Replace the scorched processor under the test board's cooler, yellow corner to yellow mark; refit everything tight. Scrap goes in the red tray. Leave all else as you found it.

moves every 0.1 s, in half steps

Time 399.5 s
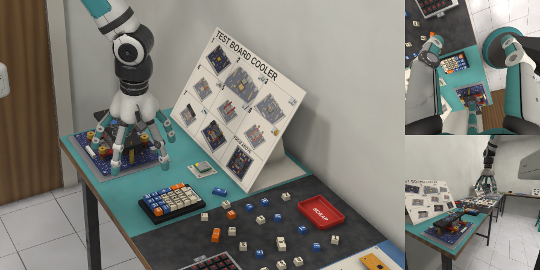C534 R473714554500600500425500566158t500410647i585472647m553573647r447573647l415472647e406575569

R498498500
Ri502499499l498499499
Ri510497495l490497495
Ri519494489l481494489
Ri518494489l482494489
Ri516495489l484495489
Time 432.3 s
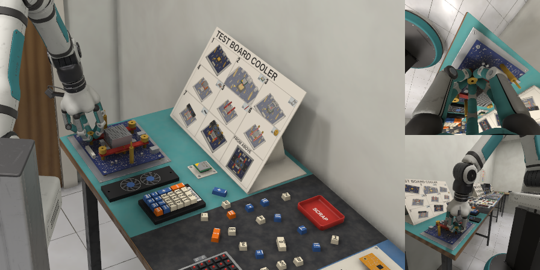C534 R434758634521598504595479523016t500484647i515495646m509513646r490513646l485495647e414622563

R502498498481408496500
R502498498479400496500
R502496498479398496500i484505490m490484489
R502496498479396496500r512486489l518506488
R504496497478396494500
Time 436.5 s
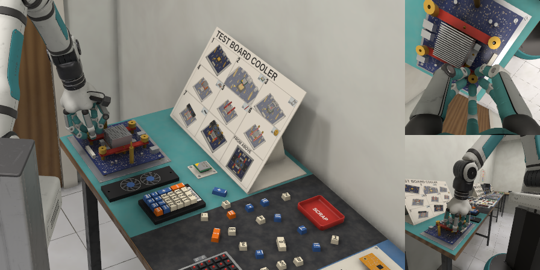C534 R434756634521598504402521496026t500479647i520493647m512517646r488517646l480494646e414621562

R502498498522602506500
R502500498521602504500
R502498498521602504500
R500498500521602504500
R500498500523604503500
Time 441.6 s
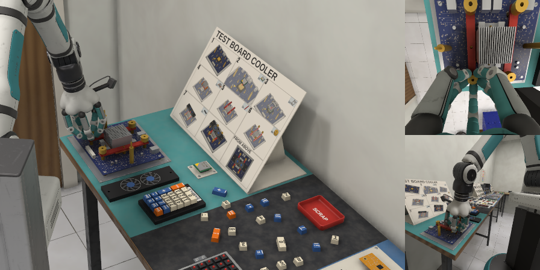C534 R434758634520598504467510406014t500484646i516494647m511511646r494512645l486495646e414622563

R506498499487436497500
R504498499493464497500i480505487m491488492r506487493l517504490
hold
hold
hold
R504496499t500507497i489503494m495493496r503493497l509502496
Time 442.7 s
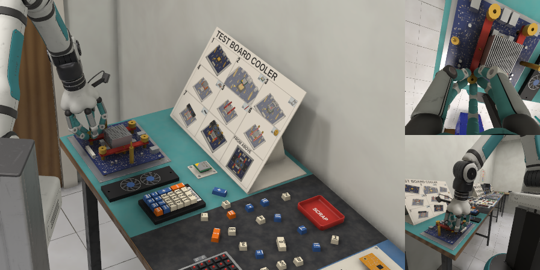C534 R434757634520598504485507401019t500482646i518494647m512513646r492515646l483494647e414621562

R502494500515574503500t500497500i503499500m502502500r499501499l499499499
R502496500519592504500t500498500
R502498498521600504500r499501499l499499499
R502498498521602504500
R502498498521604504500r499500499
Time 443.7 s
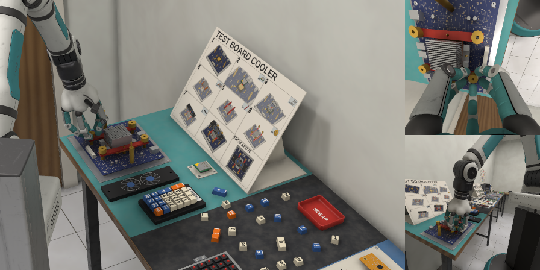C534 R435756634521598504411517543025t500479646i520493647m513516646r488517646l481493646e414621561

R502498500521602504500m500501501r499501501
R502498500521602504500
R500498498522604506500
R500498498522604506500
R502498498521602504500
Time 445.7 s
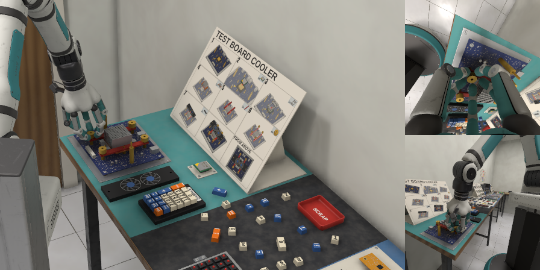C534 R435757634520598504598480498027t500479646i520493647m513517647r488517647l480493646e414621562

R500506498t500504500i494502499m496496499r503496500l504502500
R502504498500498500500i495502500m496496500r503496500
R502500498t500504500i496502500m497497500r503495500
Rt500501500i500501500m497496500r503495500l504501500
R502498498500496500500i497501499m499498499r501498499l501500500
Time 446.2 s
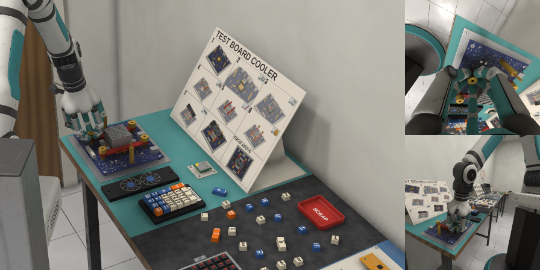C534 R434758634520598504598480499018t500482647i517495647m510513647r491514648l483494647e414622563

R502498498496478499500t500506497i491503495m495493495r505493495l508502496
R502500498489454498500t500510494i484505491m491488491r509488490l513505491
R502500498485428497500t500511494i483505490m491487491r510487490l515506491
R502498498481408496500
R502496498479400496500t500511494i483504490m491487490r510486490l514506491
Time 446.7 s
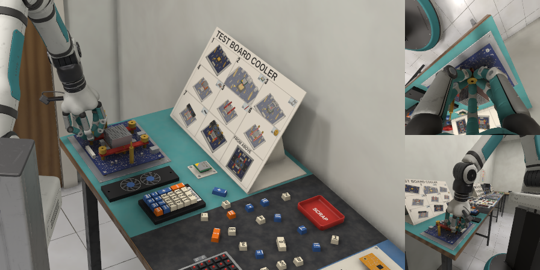C534 R434758634521598504580481556015t500484646i515496646m508512646r491513646l485494646e414622563

R502496498479398496500i482504489m491486490r510485489l516507490
R502496498479396496500i482503490
R501496496478396494500r511486489
R501496496478398494500m492487491
R504496497476398495500
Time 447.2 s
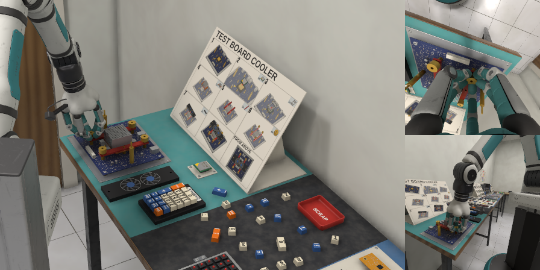C534 R434758634520598505500495600014t500483646i514496646m508512645r491512646l484494646e414622562

R504496497476398495500
R504496497479396496500
R504496497479396496500i483502491m493488493l517509489
R504496497478398494500
R504496497478398494500
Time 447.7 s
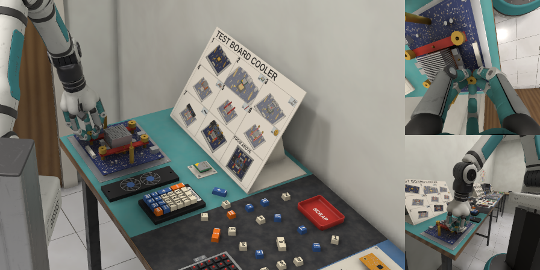C534 R434758634520598504425512565014t500483646i514495646m508511645r492512646l484494647e414622563

R505498497478396494500
R505498497478396494500t500513493i482503490m493490494r509487491l517508488
R506496499478396494500
R506496499478398494500
R506496499480398494500t500514492i481504489m491490493r507487492l517507489
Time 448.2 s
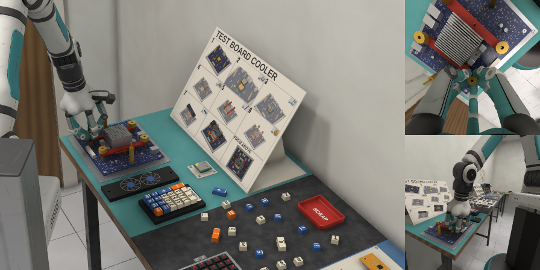C534 R434758634520598504408520465015t500483646i515494647m510511646r493513645l485496645e414622563

R504498499480396494500
R504498499478396494500t500512493r506484492l517504490
R504498499479398496500
R504498499479400496500
R504498499483416495500
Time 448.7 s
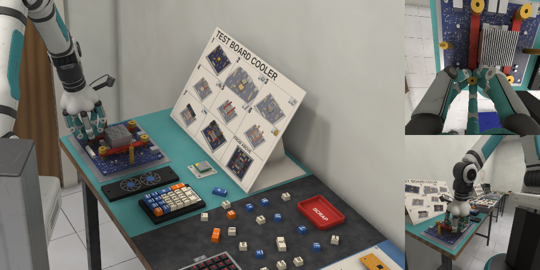C534 R434758634520598503475508403015t500483646i515494647m509511646r492513646l485495646e414622563

R504498501487436497500
R504498501494466499500
R504498499500488500500i481505488m490489492r506484491l516504490
hold
hold
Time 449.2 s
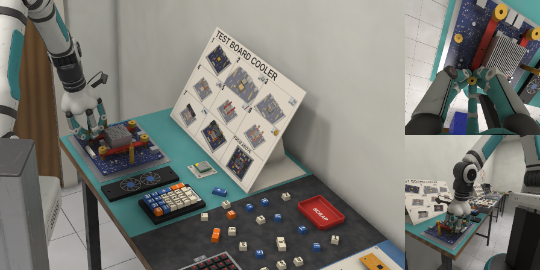C534 R434758634520598504498505400015t500484646i515495647m509512646r491512646l485494646e414622562

R502490502
R502478502
R504460501502504500500i481503488m492488492r508485490l517507489
R510450500502510500500
R525454495507534503500t500509495i487501493m496493496r505490494l512506493
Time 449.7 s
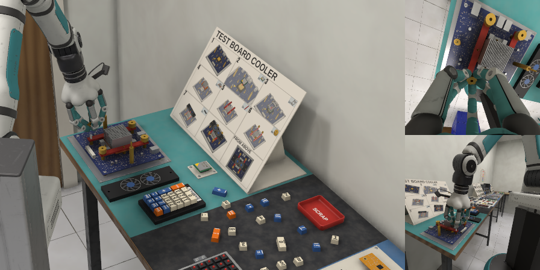C534 R435751634520598504494505400014t500483646i514496646m508512646r491512646l485494646e414619559

R545462493511562506500
R562472491514584509500i487501493m496493496
R570482492516596509500t500510494i485501491m495491494r507488492l514506491
R571492489516600509500t500511493i483501490m494489493r508486491l516506490
R571498489514600509500t500513493i481502489m492488492r509485490l517507489
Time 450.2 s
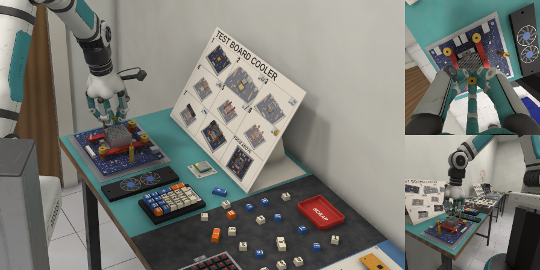C534 R452745632515599503421513440015t500483646i514495646m509511646r491512646l484494646e421617555

R571502489512600508500
R569504490512600508500
R569506490510602508500
R571508489510602508500
R572512491507600507500
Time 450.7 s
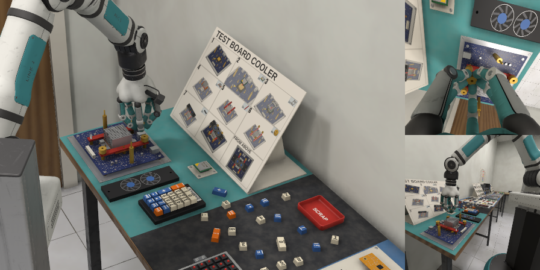C534 R471747630508600502405508529015t500484646i514495646m509512646r491512646l484494646e430621556

R572514491507600507500
R569518490506602507500
R569520490505602505500
R569526490503602505500
R567532490503600505500
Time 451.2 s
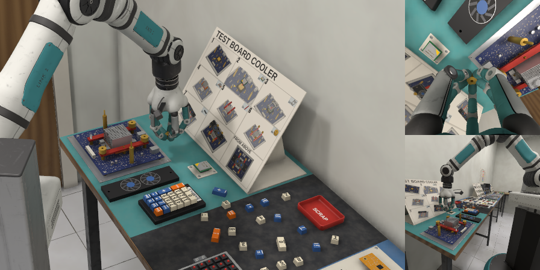C534 R490753628503600500467501594015t500484646i514495646m509512646r491512646l484494646e442628559

R559544490501588506500
R547550492501570504500
R527548494500542502500
R510536498
R500524498m493489493r508485490
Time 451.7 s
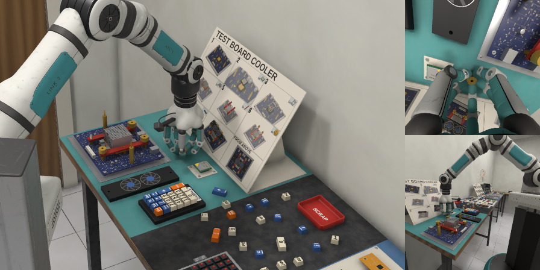C534 R499765627500600500510500600015t500484646i514495646m509512646r491512646l484494646e451638563

R498514498
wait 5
R498498498
hold
hold
hold
Rt500507496i490501495m496495497r504492496l509504495
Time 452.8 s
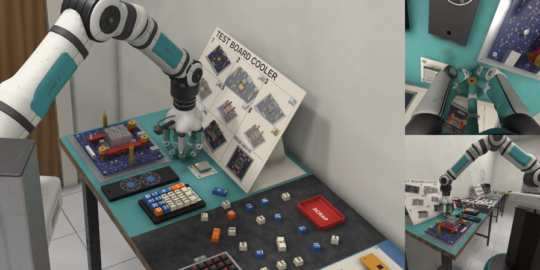C534 R498766627500600500509500600015t500483646i514495646m509511646r491512646l484494646e451639564

Rt500501500i499500500m500499500r500499500l501500500
Rt500499500i501500500m500501500r500501500l499500500
hold
Rt500499499i500500499m500501499r500500499l499500499
Ri501499499m501501499r499501499
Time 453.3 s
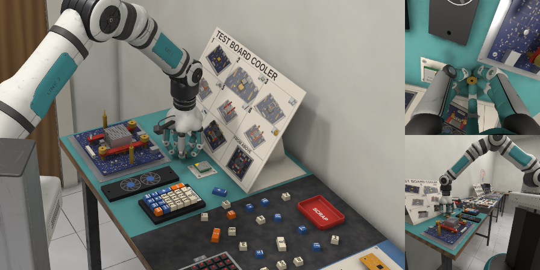C534 R498766627500600500509500600018t500481646i516495647m509513646r491514647l482494646e451639564

R498496498t500495499i505498499m503504499r496504499l495499499
R497494496t500491500i510496499m506508500r493509500l492498500
R499482496t500493501i509497500m505507501r494507501
R500470498500504500500i506498501m504505501l496499501
R494464501498520500500i502500501r499501501
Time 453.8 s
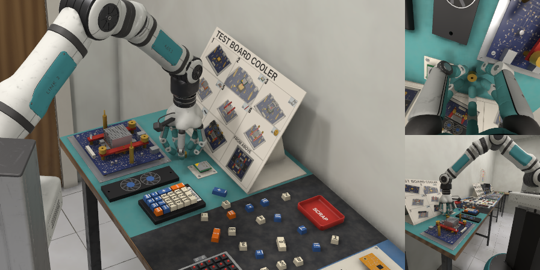C534 R498763627500600500510500599036t500473647i525491646m515520646r484521646l475492646e450637563

R488468500498540502500l499500501
R482472502499566504500
R476476503497588505500
R473478506495598505500
R473480506495602505500
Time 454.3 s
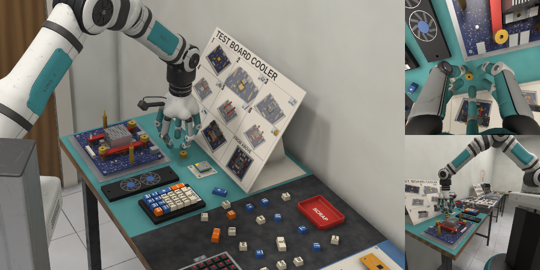C534 R494757628497600499561503579038t500473647i526492647m516521646r484522647l474492647e447634562

R472484504495604503500
R472486504493604504500
R472486504491604504500
R475486505491604504500
R473488506489604504500
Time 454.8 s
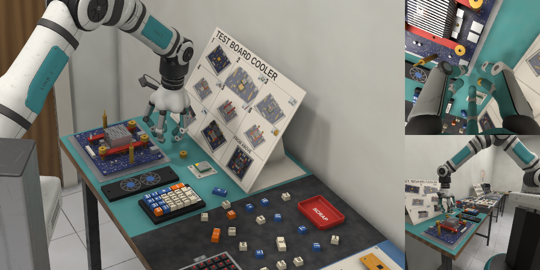C534 R487753629491600498600509496038t500473647i526492647m516521646r484522647l474492647e445632562

R472490504489602504500
R472490504486602503500
R474492503484604503500
R475494505484604503500
R473496506484602501500
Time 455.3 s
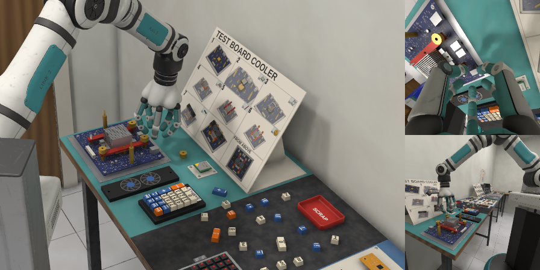C534 R479751631484599497546504411038t500473647i526492647m516521646r484522647l474492647e443631562

R472498504482600502500
R474500503482598502500
R478506503484584501500
R482512502486566501500
R490522500492538502500
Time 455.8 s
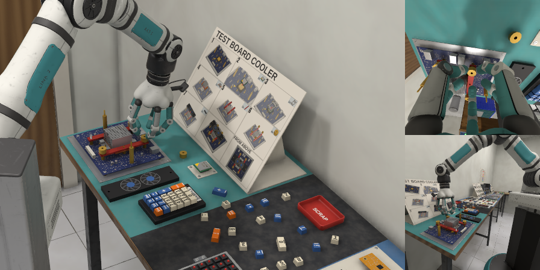C534 R472753632480598496468489406038t500473647i526492647m516521646r484522647l474492647e442632564

R496528499496514501500
R500526498500504500500
R500518498
hold
hold
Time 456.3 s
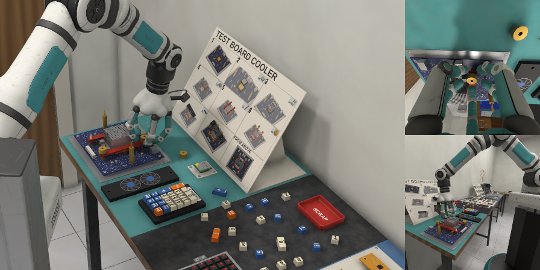C534 R472758632479598496461488409038t500473647i526492647m516521646r484522647l474492647e443635566

R500498498
hold
Rt500502500i498500500m499499501r502498500l502500500
Rt500505500i495501500m497497501r504495500l505501500
R498498498500498500500t500505500m497496500l505502500
Rt500505500i495502500m496495500r504495500l505502500
Rt500505500i495502500m497495500r504495500l505502500
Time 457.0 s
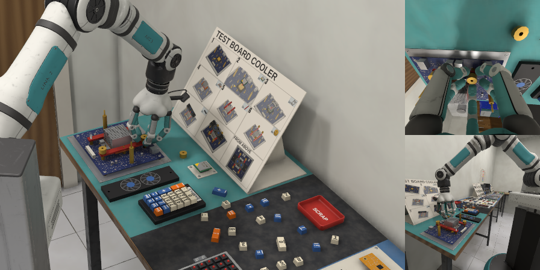C534 R472758632480598496462488408027t500478647i521493647m513518647r488517647l479493647e443635566

Rt500505500i495502500m497495500r504495500l505502500
R500498498500498500500t500505500i495502500m496495500r504495500l506502500
Ri495502499m496495499r504494499l506502499
Rt500500499m496495499r501499498l502500499
R500500498500498500500t500505497i495501497m497495497r504494496l506502497
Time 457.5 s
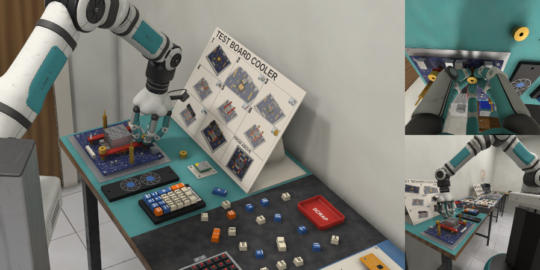C534 R472758632480598495463488408017t500482648i517495647m509513648r491513648l484495648e443635566

R500500498502494500500t500510495i488503494m493490493r508488492l512504493
R500498498506476501500t500514494i484505491m490487490r511484490l517506490
R500498498511454502500t500511495i487504493m492489492r509487492l514505492
R500498498515428503500
R500498498519408504500i488502493
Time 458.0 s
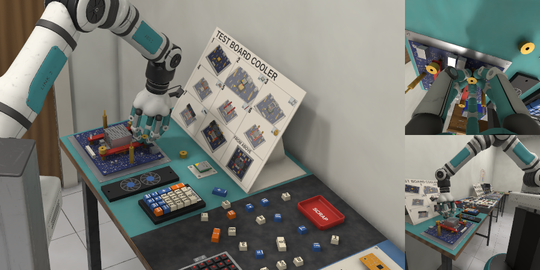C534 R472758632480598496495495400015t500483647i515496646m508512647r491512647l484494647e443635566

R500498498522398506500t500511494i487502493m493488492r510487491l514506491
R500498498522396506500t500513493i484503491m492486491r511485489l517508490
R500496498522396506500t500514492i482504490m491485490r512484488l519509488
R498496498522396506500
R498498498524394505500i482503489l518509488
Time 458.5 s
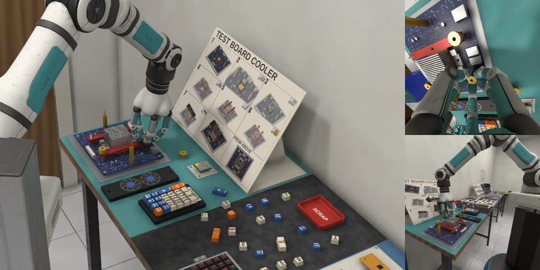C534 R472758632480598495578513438014t500483647i516496647m508511646r492511647l485494647e443635566

R498498498524394505500t500515491r511485489
R498496498522396506500
R498496498522396506500r510485490
R497498496522396508500
R497498496522396508500
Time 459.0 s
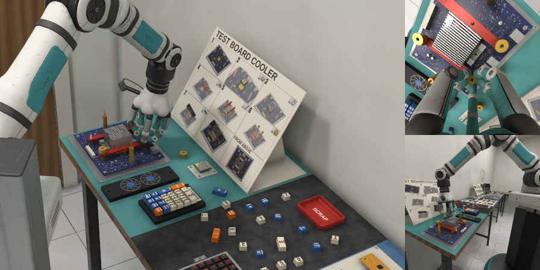C534 R472758633480598496593520532014t500483647i516495647m509511646r493511646l486494646e443635566

R497498496522394506500i481503488r509485491l516509489
R497498496522394506500
R497498496522396506500
R497498495522396508500
R497498495522394506500i479503487m489485488r507484490l515508491
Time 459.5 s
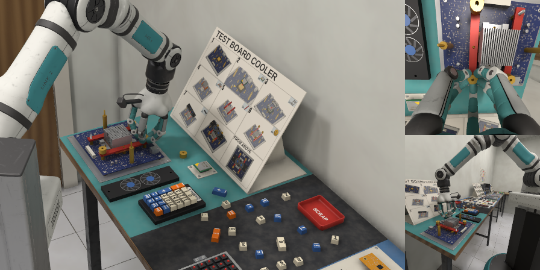C534 R472758633480598496525509596015t500484647i516495647m510512647r494512647l486496645e443635566

R497498495520394506500
R497498495520396506500m488484487r507482490l514506492
R497498496520396506500
R499498494522396506500
R499498494522396506500
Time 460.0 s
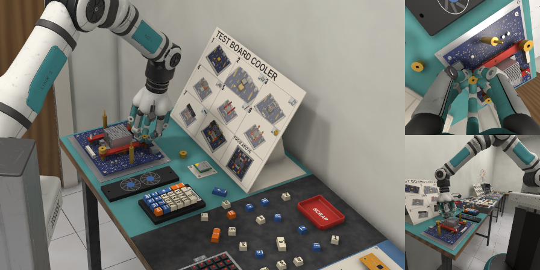C534 R472758633480598496435490575015t500484646i516495647m510512647r492513647l486496645e443635566

R499498496522394506500
R499498496520394506500t500513493i480503488m487482487r510482488l515504492
R499498496520396506500
R499498496522396506500
R499498496522396506500
